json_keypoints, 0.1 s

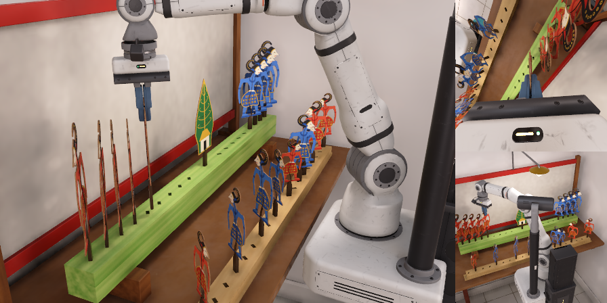R 493 317 1168, -2 0 -100, 77 64 -1, 2. Base. Camera -90 1073 1468, 42 -82 -38, -89 -46 0
{"arm": {"points": [495.6, 316.8, 1288.5, 485.1, 310.4, 1168.6, 501.8, 324.3, 1168.4]}, "base": [0.0, 0.0, 0.000]}

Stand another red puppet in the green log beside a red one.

{"arm": {"points": [516.6, 314.5, 1283.2, 508.0, 309.1, 1163.2, 523.7, 321.5, 1163.2]}}
